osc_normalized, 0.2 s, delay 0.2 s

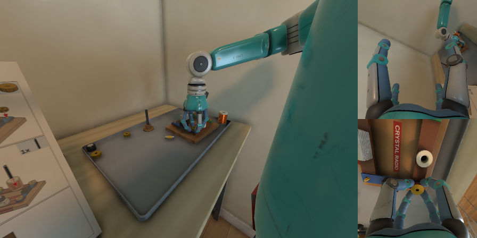R 332 -412 50, -1 0 -100, -78 62 1, 22, tips 0 -18 121, 17 0 123, 0 17 122, -17 0 122. L 339 -20 424, 28 -96 -7, -92 -25 -29, 126, tips 0 73 123, 73 0 123, 0 -73 123, -73 0 123. Base. Head -51 24. Camera 134 -72 259, 57 -71 -41, -78 -62 0

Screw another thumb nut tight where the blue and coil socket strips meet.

[0.000, 0.001, -0.025, 0.000, 0.000, 0.000, 0.93, 0.000, 0.000, 0.000, 0.000, 0.000, 0.000, 0.000, 0.000, 0.000, 0.000, 0.000, 0.000, 0.000, 0.000, 0.000, 0.000, 0.000, 0.000, -1.00, 0.000, 0.000, 0.000, 0.000, 0.000, 0.000, 0.000, 0.000, 0.000, 0.000, 0.000, 0.000, 0.000, 0.000, 0.000, 0.000, 0.000]
